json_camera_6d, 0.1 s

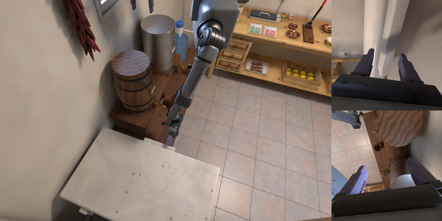R -125 -552 1001, 1 60 80, -93 -30 23, 94. L 18 246 1344, -33 91 -24, 10 29 95, 56. Base. Camera 2077, 1 -56 -83
{"right": {"position": [-0.125, -0.552, 1.001], "rotation": [-0.377, 0.744, -0.552, -0.926, -0.296, 0.233], "gripper": 0.094}, "left": {"position": [0.018, 0.246, 1.344], "rotation": [-0.937, -0.293, 0.190, 0.102, 0.291, 0.951], "gripper": 0.056}, "base": [0.000, 0.000, 0.000]}

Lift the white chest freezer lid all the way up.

{"right": {"position": [-0.125, -0.552, 1.001], "rotation": [-0.377, 0.744, -0.552, -0.926, -0.296, 0.233], "gripper": 0.094}, "left": {"position": [0.013, 0.260, 1.341], "rotation": [-0.937, -0.292, 0.192, 0.102, 0.295, 0.950], "gripper": 0.056}, "base": [0.000, 0.000, 0.000]}
